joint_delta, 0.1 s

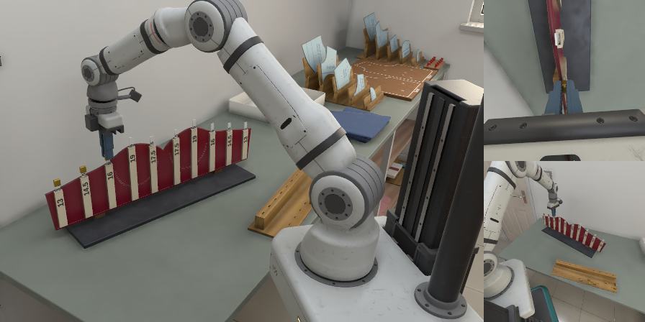R joints 48 44 77 0 58 -75, 493 -476 205, 1 -1 -100, -45 89 -1, 6. Torso joints 532. Base. Camera 461 682 768, -25 -85 -46, -97 26 4

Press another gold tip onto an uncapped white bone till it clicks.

R500506500502498499494 T499 B500500500
